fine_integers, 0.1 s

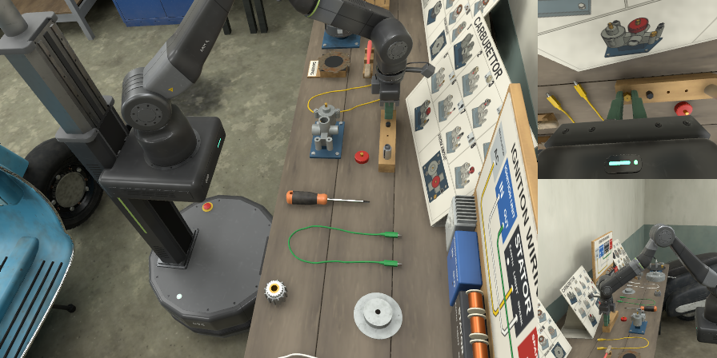R 642 153 867, 0 0 -100, 0 -100 0, 14. Base. Camera 635 -718 1732, -25 57 -78, 97 18 -18
64206,15349,86747,-31377,-56,-53,1373,0,0,0

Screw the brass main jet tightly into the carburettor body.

64188,15259,87440,-31399,-57,-53,0,0,10,-2
